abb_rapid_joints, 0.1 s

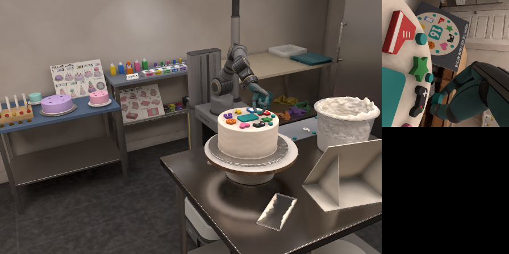R joints -10 30 -44 70 58 47 -107, 641 -155 316, 47 -47 -75, 70 71 -1, 6, tips 13 25 105, 13 52 106, 6 37 55. Torso joints 592. Base. Camera 1787 -978 895, -83 37 -42, 43 90 -4
MoveAbsJ [-9.7,29.8,-43.8,70.3,58.4,46.9,-107.2], vmax, fine, tool0;
g_MoveTo 6.4;
Set_thumb [12.7,25.3,104.7];
Set_index [12.8,51.6,105.8];
Set_middle [5.8,36.9,54.6];
Set_torso [592.4];
Set_base [0.0,0.0,0.0];

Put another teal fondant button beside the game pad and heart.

MoveAbsJ [2.3,42.2,-41.0,53.6,64.6,52.0,-107.2], vmax, fine, tool0;
g_MoveTo 0.0;
Set_thumb [13.0,34.1,102.5];
Set_index [14.2,43.5,103.8];
Set_middle [5.7,36.9,55.1];
